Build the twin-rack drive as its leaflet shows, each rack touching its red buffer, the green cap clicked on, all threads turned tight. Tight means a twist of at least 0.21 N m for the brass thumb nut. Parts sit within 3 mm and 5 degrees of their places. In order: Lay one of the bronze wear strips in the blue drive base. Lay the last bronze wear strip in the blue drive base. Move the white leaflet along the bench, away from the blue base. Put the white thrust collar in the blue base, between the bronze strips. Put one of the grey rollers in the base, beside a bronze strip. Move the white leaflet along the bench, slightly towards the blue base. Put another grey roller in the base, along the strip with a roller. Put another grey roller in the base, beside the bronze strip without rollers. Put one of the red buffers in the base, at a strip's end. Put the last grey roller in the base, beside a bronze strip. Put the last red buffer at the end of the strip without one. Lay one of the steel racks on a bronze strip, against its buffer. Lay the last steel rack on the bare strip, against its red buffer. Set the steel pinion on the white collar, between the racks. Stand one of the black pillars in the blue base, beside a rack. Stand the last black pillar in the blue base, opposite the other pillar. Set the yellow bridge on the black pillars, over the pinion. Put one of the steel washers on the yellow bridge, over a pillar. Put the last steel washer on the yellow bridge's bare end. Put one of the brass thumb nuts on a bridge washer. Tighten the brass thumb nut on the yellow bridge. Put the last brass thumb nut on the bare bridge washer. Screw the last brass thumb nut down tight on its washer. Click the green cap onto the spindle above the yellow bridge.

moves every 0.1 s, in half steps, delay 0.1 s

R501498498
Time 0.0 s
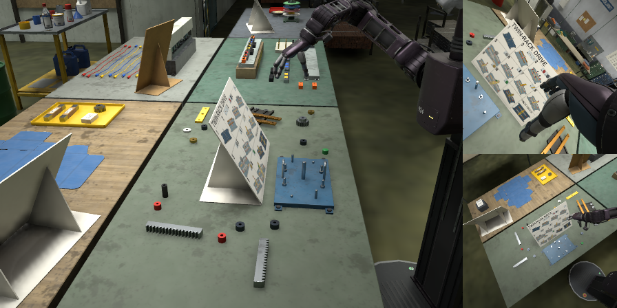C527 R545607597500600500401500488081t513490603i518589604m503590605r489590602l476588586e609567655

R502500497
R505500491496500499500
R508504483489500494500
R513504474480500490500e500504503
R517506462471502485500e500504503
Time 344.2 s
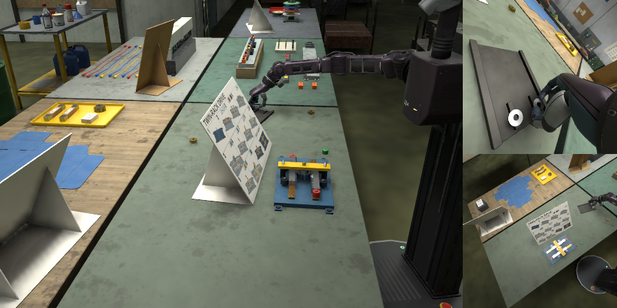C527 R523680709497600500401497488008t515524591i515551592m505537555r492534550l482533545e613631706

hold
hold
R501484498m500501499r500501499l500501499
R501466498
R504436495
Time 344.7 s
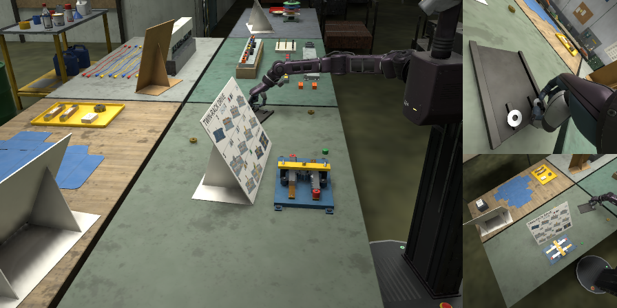C527 R523677709497600500401497488008t515524591i515551592m505538553r492534548l482535543e613630706

R506412487500498500500e509462512
R512404469500496500500r499501499e512462514
R521414445500492500500e513468516
R531442415497488500500e519478518
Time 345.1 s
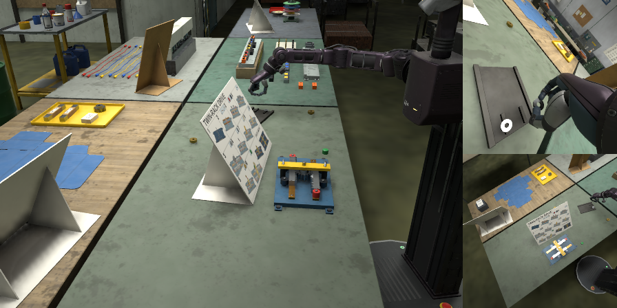C527 R525660703496600500401496485008t515524591i515551592m505538553r491535547l482535543e616623709

R538468390497484500500e519490515
R542488373497480498500
R540496369497480498500
R538500364497480498500
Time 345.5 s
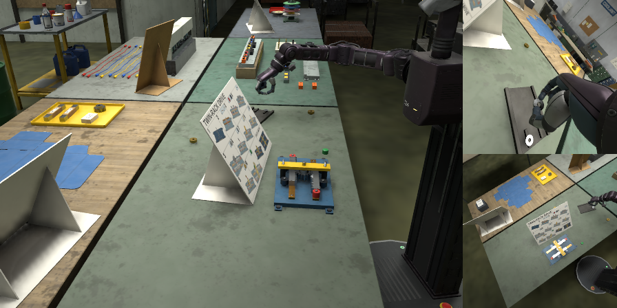C527 R532656680497600498404496474008t515524591i515551592m505538553r491535547l482535543e618622711

R535500362496480499500
R531500364496478499500
R528500361496478499500e461506469
R524500363497480498500e453502460
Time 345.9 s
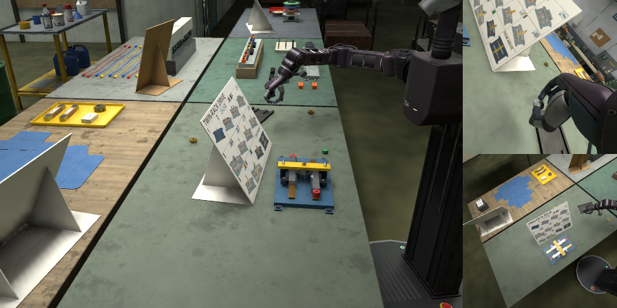C527 R538656657497600496408496462008t515524591i515551592m505538553r491535547l482535543e614623708

R521498361497480498500
R517498363497480498500
R513500360497480498500
R508500361498480499500
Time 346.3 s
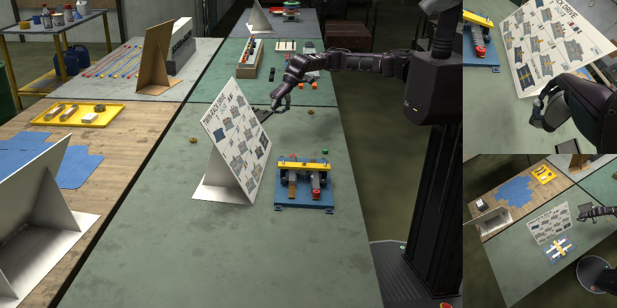C527 R542656630500600494414497450008t515524591i515551592m505538553r491535547l482535543e604624698

R505500361497480500500
R501498363497480500500
R498498364496480499500e451498398
R492498361497480498500
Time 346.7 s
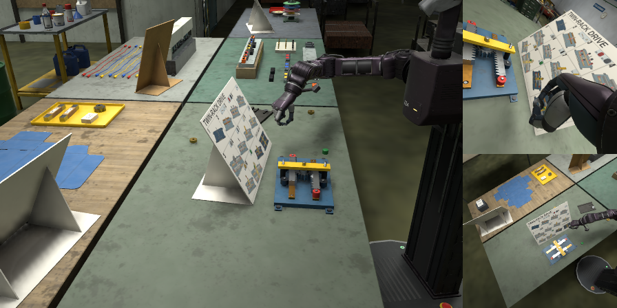C527 R542656599502600492422497437008t515524591i515551592m505538553r491535547l482535543e590626676

R489498362498480499500
R487498362497480500500
R484498365497482500500
R482498374497482500500
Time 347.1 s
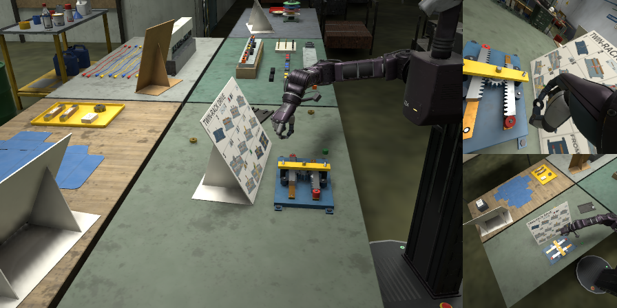C527 R539656572505600492432497427008t515524591i515551592m505538553r491535547l482535543e584625651

R482500387497484500500
R487510413497488500500
R491520444499492502500
R494528475t501506497r500501500
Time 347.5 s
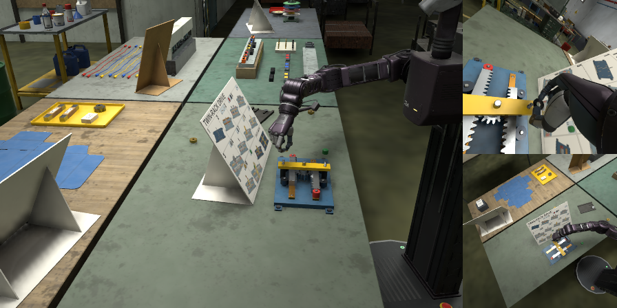C527 R536658554507599491439497421008t515524591i515551592m505538553r491535547l482535543e586624630

R499530492
R500520500
R502508501
hold
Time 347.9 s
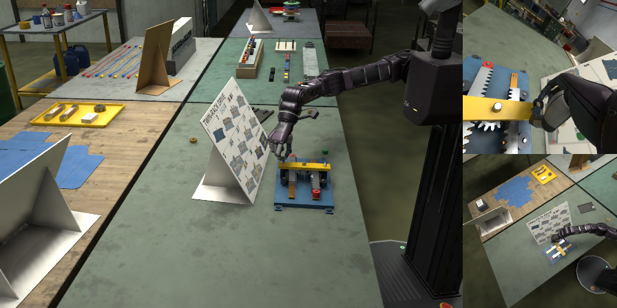C527 R536662553506599491439497421008t515524591i515551592m505538553r491536547l482535543e586626629

hold
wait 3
R502500501
hold
hold
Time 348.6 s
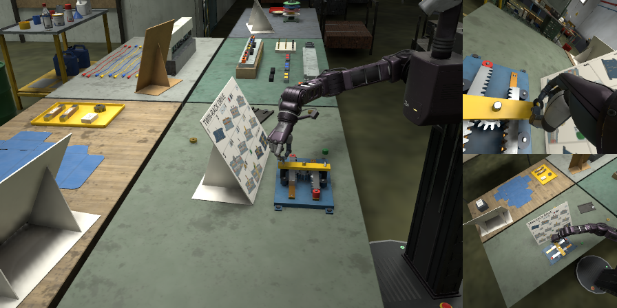C527 R536662553506599491439497421008t515524591i515551592m505538553r491536547l482535543e586627629

hold
R503502500505500494500e501484488
R500502500510500490500e504474472
R498502499513500487500
R501502498513500487500
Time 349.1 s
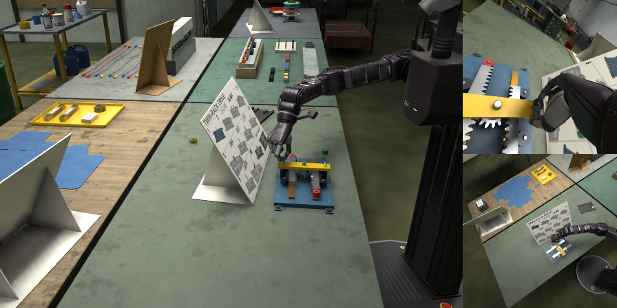C527 R536663554509599494439501421008t515524591i515551592m505538553r491536547l482535543e586624627

R504504498
R503504500e502490491
R502506501e498492499
R500506500e500494497
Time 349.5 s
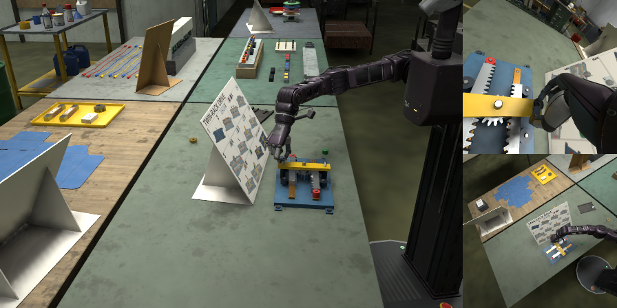C527 R536664553515599500439509421008t515524591i515551592m505538553r491536547l482535543e588622621

R501508498
R503506500
R503502500
hold
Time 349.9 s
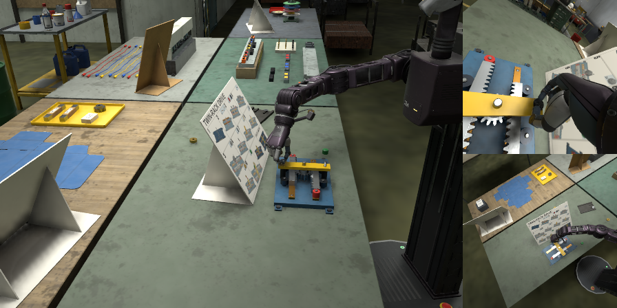C527 R536665554515599500439509421008t515524591i515551592m505538553r491536547l482535543e588621621

hold
hold
R503486500
R503470502
R507454513500498500500
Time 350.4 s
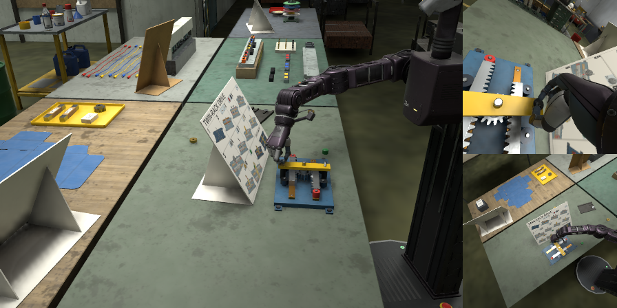C527 R536664554515599500439509421008t515524591i515551592m505538553r491536547l482535543e588620622

R512450530500496503500e484472553
R523464559499490507500e478482599
R534484586498486509500e480494635
R545496612497482510500
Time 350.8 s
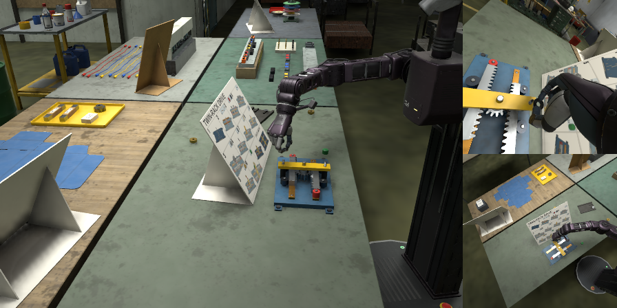C527 R538656561511599500442507419008t515524591i515551592m505538553r491536547l482535543e584617639

R549500625497480510500
R552508628496478512500
R550520624497480510500
R544542603498482509500
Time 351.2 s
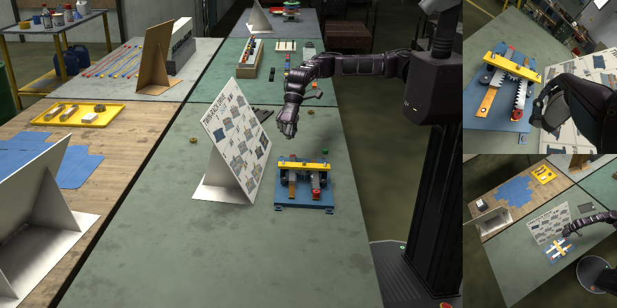C527 R546657582504600499452501412008t515524591i515551592m505538553r491536547l482535543e585619663

R533564577498486506500
R521586547499490504500e529538554
R512590527e521538529
R505574509i500495498
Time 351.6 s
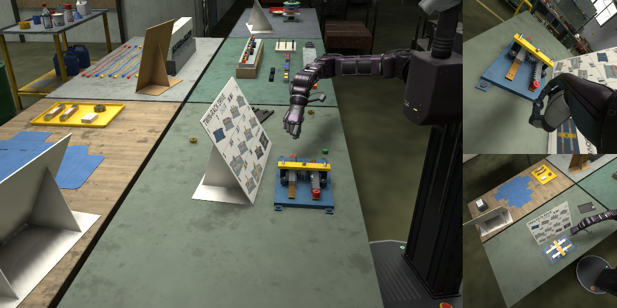C527 R552668599499600497460497408008t515524591i515551592m505538553r491536547l482535543e592626681

R503550502
R501524498
hold
hold
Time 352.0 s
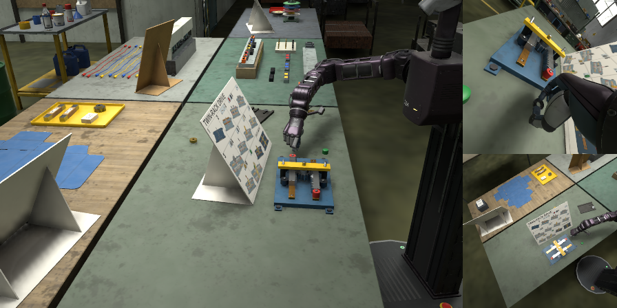C527 R553679601499600497461497408008t515524591i515551592m505538553r491536547l482535543e594631682

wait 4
R502498497
hold
hold
hold
R503504500
R503510500
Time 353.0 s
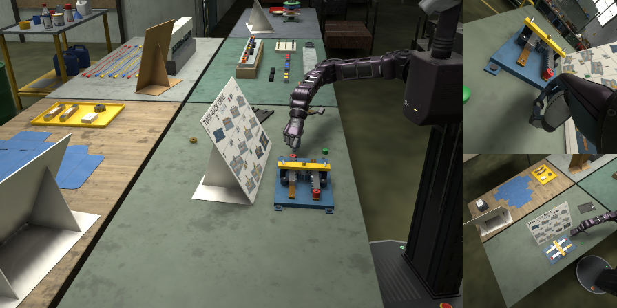C527 R553679600499600497461497408008t515524591i515551592m505538553r491536547l482535543e593631681

R501514498
R501512498t500505497i501496498
Rt500502499i500499499
Rt500499500i500501500
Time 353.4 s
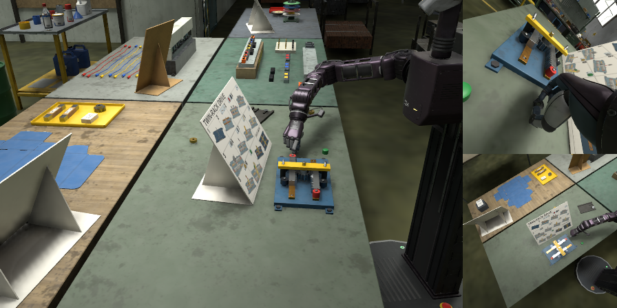C527 R553682601499600497461497408008t515524591i515552592m505538553r491536547l482535543e594632681

Rt500496500i500503500
Rt499494500i499505500
Rt499493500i499509500m500499504r500500501l500500501
Rt499496500m500500505r500498505l500498505
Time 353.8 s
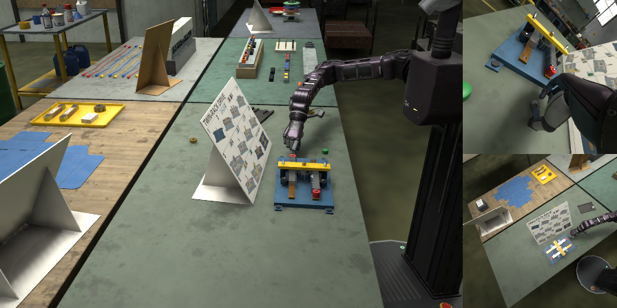C527 R553682601499600497461497408017t515518591i514558592m505537554r491536547l482535543e594633681

Rm500500505r500499504l500499504
Rm500500505l500500502
R501492498m500499504r500500502l501500501
R501484498
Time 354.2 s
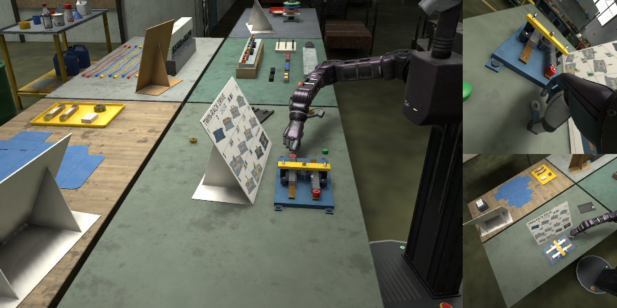C527 R553682601499600497461497408020t514517591i514562592m505537561r491535552l482534547e594632681

R503472500m500500502l500500501
R503466500r500500502l500500501
R503468500l500500501
R502476497l500500501
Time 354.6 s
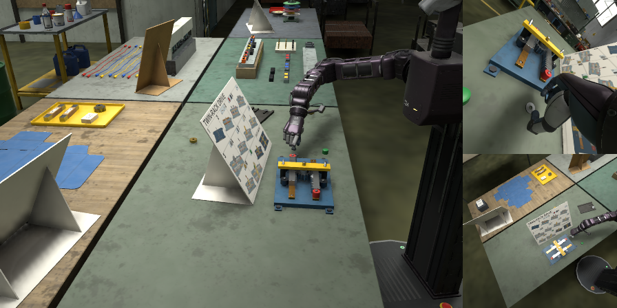C527 R553676601498600497461497408020t514517591i514562592m505537563r491534554l482533548e593630682

Rl500500501
Rr500499501
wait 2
R501504496
R499510494
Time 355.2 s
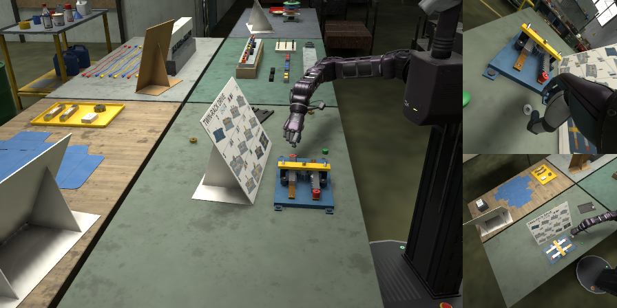C527 R553675601499600497461497408020t514517591i514562592m505537563r491534555l482533549e593629682

R501510496
hold
hold
hold
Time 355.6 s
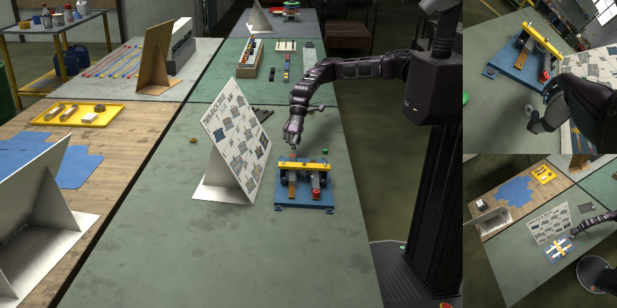C527 R553676600499600497461497408020t514517591i514562592m505537563r491534555l482533549e593630681

R503510500
R502522501
R502532501
R503534500t500505500i500494500
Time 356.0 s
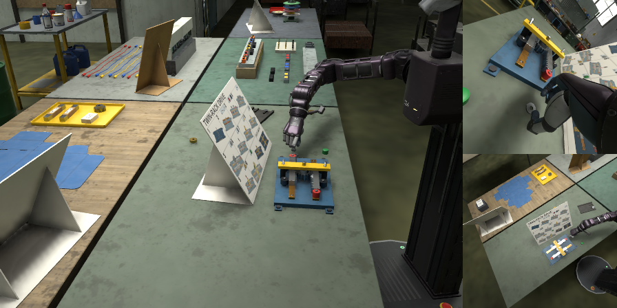C527 R553679601499600497461497408020t514517591i514562592m505537563r491534555l482533549e593631681

R502532497499500502500
R502526497i501494500
R501514498t500502500i501494500
Rt500502500i501494500
